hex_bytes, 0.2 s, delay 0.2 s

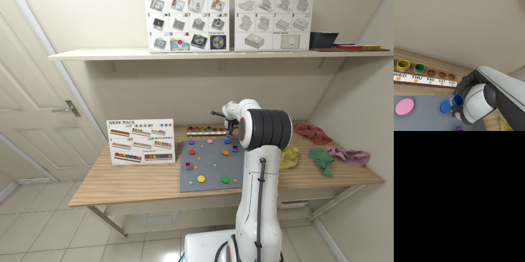R 238 623 753, 1 100 -2, 48 1 88, 29, tips 22 40 176, 34 90 178, 9 90 178, -15 61 80, -31 59 72. Base. Camera 736, 0 63 78, 100 0 0

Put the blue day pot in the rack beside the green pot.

9C995981B80080F6F6E67800800800800800800800800800800800800800800800800800800
